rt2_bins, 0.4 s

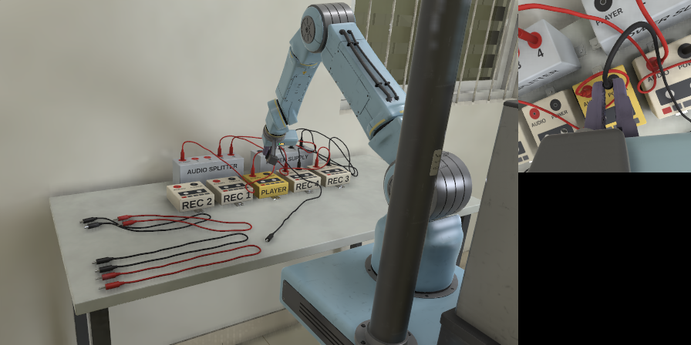R 721 -76 120, 60 -14 -79, -24 -97 -1, 10. Base. Camera -408 621 519, 81 -48 -33, -50 -87 5

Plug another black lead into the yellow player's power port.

0 130 127 110 127 123 131 255 128 128 128
